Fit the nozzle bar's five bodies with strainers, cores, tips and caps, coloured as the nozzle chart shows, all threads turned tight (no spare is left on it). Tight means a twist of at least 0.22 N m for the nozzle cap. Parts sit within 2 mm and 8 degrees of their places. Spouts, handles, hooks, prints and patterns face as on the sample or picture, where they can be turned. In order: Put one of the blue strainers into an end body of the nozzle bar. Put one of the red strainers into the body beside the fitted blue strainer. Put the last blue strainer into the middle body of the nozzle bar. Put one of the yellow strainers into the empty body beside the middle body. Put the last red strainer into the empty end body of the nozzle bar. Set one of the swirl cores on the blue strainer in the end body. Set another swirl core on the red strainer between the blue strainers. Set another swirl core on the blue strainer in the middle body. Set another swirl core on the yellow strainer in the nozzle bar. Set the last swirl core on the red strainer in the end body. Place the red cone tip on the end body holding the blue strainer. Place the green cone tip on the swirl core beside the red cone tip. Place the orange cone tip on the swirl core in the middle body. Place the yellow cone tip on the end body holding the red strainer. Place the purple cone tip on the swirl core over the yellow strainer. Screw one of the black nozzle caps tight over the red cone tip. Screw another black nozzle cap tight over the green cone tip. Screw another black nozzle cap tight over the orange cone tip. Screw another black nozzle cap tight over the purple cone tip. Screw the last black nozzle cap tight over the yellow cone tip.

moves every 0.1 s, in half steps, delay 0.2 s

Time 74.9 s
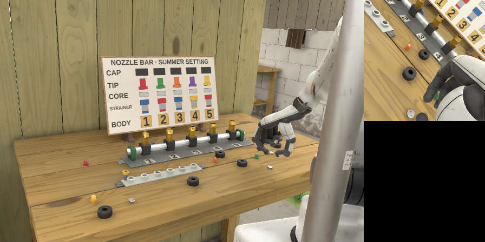C517 R585608510505600496424507565011t524544655i525590656m509561605r486557594l470556585e592487410

R497500501
hold
hold
hold
R498510495
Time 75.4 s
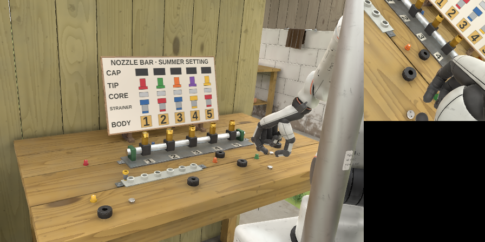C517 R585608511505600495424507565011t524544655i525590656m509561605r486557594l470556585e592487410

R498522490
R498532490
R498534495
R499534497
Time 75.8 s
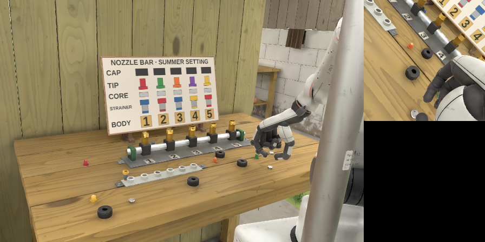C517 R584611509505600495424507565011t524544655i525590656m509561605r486557594l470556585e592487410

R501530498t500503500i500497500
R500520500t500505500i500495500
R500514500
Rt500503500i501495500
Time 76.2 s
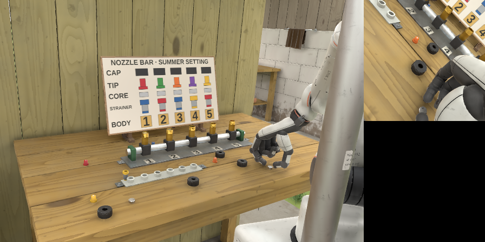C517 R584619509505600495424507565007t525546655i525587657m509561605r486557594l470556585e593488416

Rt500502500i501495500
Rt500502500i501495500
Rt500503500i500495500
Rt500500499i500499499
